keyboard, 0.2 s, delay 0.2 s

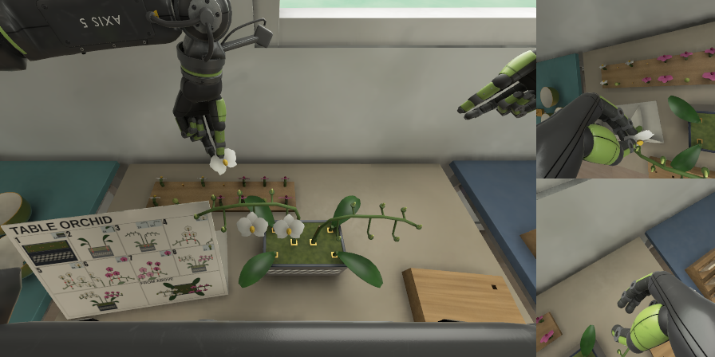R 366 247 335, -55 83 -1, 74 50 44, 25, tips 15 27 124, 23 67 125, 6 67 125, -10 40 66, -21 39 60. L -97 311 289, 17 81 -57, 57 -55 -61, 0, tips 15 -39 124, 24 -54 125, 6 -55 125, -10 -41 61, -21 -40 55. Base. Head 0 54. Camera 682, 0 81 58, 100 0 0

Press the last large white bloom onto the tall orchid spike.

L> d28 r9 s15 e14
